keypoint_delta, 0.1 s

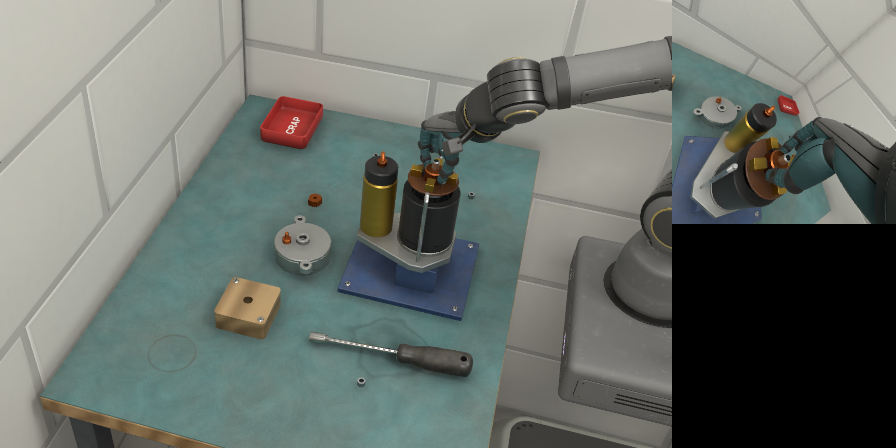R 169 703 926, -1 100 0, -50 -1 87, 11, tips 13 23 104, 13 56 105, 5 38 53. Base. Camera 901, 3 66 75, 100 -4 0

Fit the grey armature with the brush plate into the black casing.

R501504500495500509506501489t506539478i507462478m500500500 B500500500
